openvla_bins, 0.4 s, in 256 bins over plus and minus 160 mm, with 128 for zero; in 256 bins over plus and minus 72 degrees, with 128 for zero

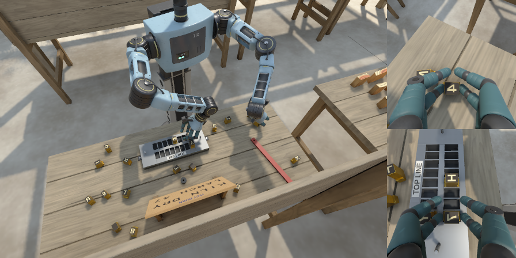R -37 28 1020, -49 61 62, -32 -79 52, 32, tips 19 -25 131, 19 23 131, -19 25 131, -19 -25 131. L 373 -59 1090, 39 13 91, 73 57 -39, 4, tips 19 12 128, 19 -8 127, -19 -19 131, -19 20 131. Base. Camera 1791, -1 -55 -84

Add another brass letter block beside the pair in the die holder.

122 107 92 128 127 126 81 128 128 128 128 128 128 128 128 128 128 128 128 126 104 92 129 129 129 9 128 128 128 128 128 128 128 128 128 128 128 128 128 128 128
